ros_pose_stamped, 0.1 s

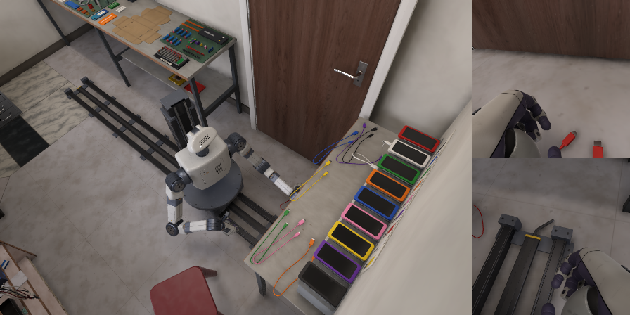R 365 -64 260, -51 44 -74, 86 21 -46, 11, tips 17 29 107, 17 66 108, 6 43 74, -10 40 66, -22 39 60. L 427 516 68, 18 33 -93, 85 -53 -2, 13, tips 18 -27 106, 17 -67 108, 6 -43 74, -10 -40 66, -21 -39 59. Base. Camera 1051 -301 2104, -49 25 -84, 59 80 -10
right_pose: {position: {x: 0.3648, y: -0.0642, z: 0.2599}, orientation: {x: -0.630, y: -0.689, z: 0.009, w: 0.359}}
right_gripper: {position: 0.0109}
right_thumb: {thumb_x: 0.0174, thumb_y: 0.0286, thumb_z: 0.1065}
right_index: {index_x: 0.0174, index_y: 0.0655, index_z: 0.1081}
right_middle: {middle_x: 0.0064, middle_y: 0.0434, middle_z: 0.0742}
right_ring: {ring_x: -0.0099, ring_y: 0.0401, ring_z: 0.0662}
right_little: {little_x: -0.0215, little_y: 0.0394, little_z: 0.0597}
left_pose: {position: {x: 0.4273, y: 0.5162, z: 0.0678}, orientation: {x: -0.859, y: -0.475, z: -0.161, w: 0.103}}
left_gripper: {position: 0.0126}
left_thumb: {thumb_x: 0.0177, thumb_y: -0.0275, thumb_z: 0.1060}
left_index: {index_x: 0.0173, index_y: -0.0668, index_z: 0.1076}
left_middle: {middle_x: 0.0060, middle_y: -0.0434, middle_z: 0.0739}
left_ring: {ring_x: -0.0097, ring_y: -0.0400, ring_z: 0.0660}
left_little: {little_x: -0.0214, little_y: -0.0387, little_z: 0.0591}
base: {forward: 0.0000, left: 0.0000, turn_left: 0.000}

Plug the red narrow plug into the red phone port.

right_pose: {position: {x: 0.3648, y: -0.0642, z: 0.2596}, orientation: {x: -0.629, y: -0.689, z: 0.009, w: 0.360}}
right_gripper: {position: 0.0112}
right_thumb: {thumb_x: 0.0173, thumb_y: 0.0286, thumb_z: 0.1065}
right_index: {index_x: 0.0178, index_y: 0.0658, index_z: 0.1082}
right_middle: {middle_x: 0.0064, middle_y: 0.0435, middle_z: 0.0746}
right_little: {little_x: -0.0214, little_y: 0.0394, little_z: 0.0598}
left_pose: {position: {x: 0.4293, y: 0.5211, z: 0.0508}, orientation: {x: -0.821, y: -0.539, z: -0.158, w: 0.106}}
left_gripper: {position: 0.0122}
left_thumb: {thumb_x: 0.0176, thumb_y: -0.0277, thumb_z: 0.1060}
left_index: {index_x: 0.0172, index_y: -0.0664, index_z: 0.1076}
left_middle: {middle_x: 0.0057, middle_y: -0.0436, middle_z: 0.0733}
left_ring: {ring_x: -0.0098, ring_y: -0.0400, ring_z: 0.0656}
left_little: {little_x: -0.0215, little_y: -0.0390, little_z: 0.0591}
base: {forward: 0.0002, left: 0.0000, turn_left: 0.000}
